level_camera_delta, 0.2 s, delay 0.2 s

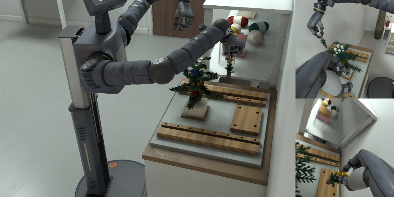R 324 739 1367, 5 100 3, 65 -5 75, 0, tips 15 38 124, 17 56 126, 7 45 63, -10 43 56, -22 41 51. L 112 698 1632, -38 91 -18, -43 0 90, 16, tips 15 -25 124, 15 -69 126, 6 -43 74, -10 -41 66, -22 -40 60. Base. Camera 1100, -3 56 83, 100 5 0

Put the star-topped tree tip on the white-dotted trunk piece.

R448447531502447500501t501511497i502488496m500500500r500500500l501499501 L500500500500500500501t500500500i500500500m500499500r500500499l500500499 B500500500
